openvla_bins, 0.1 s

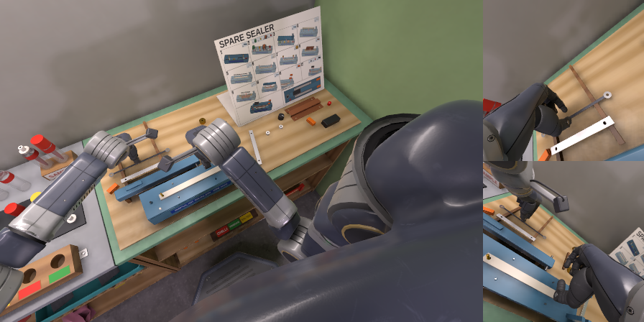R -115 -11 637, 0 50 87, -49 -76 43, 15, tips 17 26 106, 17 68 108, 6 43 74, -10 40 66, -22 39 59. L -347 -13 733, 0 50 87, 51 75 -43, 4, tips 15 -33 124, 16 -60 125, 6 -44 74, -10 -40 66, -21 -39 60. Base. Head -30 60. Camera 683, 0 -50 -87

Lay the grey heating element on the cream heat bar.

128 128 128 128 128 128 39 128 128 128 128 128 128 128 128 128 128 128 128 128 128 128 128 131 134 128 128 128 10 128 128 128 128 128 128 128 128 128 128 128 128 128 128 128 128 128 128 128 128
